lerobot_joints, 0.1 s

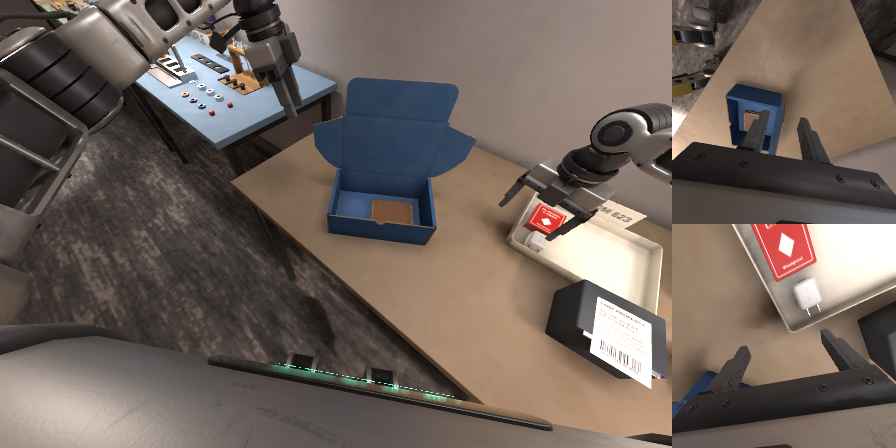R joints 67 61 -72 89 79 -87 -105, 467 -358 894, 0 0 -100, -74 -67 0, 98. L joints 88 29 -71 61 91 -98 -57, 571 174 1042, 0 -24 -97, 100 0 0, 40. Torso joints 424. Base. Head 9 55. Camera 111 11 1286, 57 9 -82, 16 -99 0
{"right_j1.pos": 67.1, "right_j2.pos": 60.6, "right_j3.pos": -72.3, "right_j4.pos": 89.1, "right_j5.pos": 79.2, "right_j6.pos": -87.3, "right_j7.pos": -105.2, "right_grip.pos": 89, "left_j1.pos": 87.8, "left_j2.pos": 28.7, "left_j3.pos": -70.7, "left_j4.pos": 60.7, "left_j5.pos": 91.4, "left_j6.pos": -97.6, "left_j7.pos": -57.2, "left_grip.pos": 36, "t1.pos": 423.6, "forward.pos": 0.0, "left.pos": 0.0, "turn_left.pos": 0.0, "pan.pos": 9.0, "tilt.pos": 54.9}

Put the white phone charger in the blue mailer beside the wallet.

{"right_j1.pos": 66.0, "right_j2.pos": 64.4, "right_j3.pos": -71.6, "right_j4.pos": 84.9, "right_j5.pos": 80.4, "right_j6.pos": -85.6, "right_j7.pos": -120.6, "right_grip.pos": 89, "left_j1.pos": 87.8, "left_j2.pos": 28.7, "left_j3.pos": -70.7, "left_j4.pos": 60.7, "left_j5.pos": 91.4, "left_j6.pos": -97.6, "left_j7.pos": -57.2, "left_grip.pos": 36, "t1.pos": 423.6, "forward.pos": 0.0, "left.pos": 0.1, "turn_left.pos": 0.0, "pan.pos": 9.0, "tilt.pos": 54.8}
